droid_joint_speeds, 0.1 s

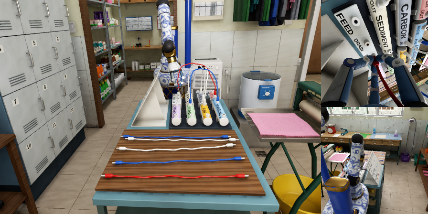R joints 17 17 22 131 18 18 -52, 460 77 947, 26 23 -94, 73 60 34, 9, tips 0 -10 145, 11 6 146, -12 8 145. Torso joints 562. Base. Camera 1829 109 1345, -92 -10 -37, -9 99 -4

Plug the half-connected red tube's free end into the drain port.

[0.00, 0.16, 0.01, 0.02, 0.00, -0.18, -0.04, 0.90, 0.000, 0.000, 0.000, 0.000, 0.000, 0.000, 0.000, 0.000, 0.000, -0.001, 0.000, 0.000, 0.00]
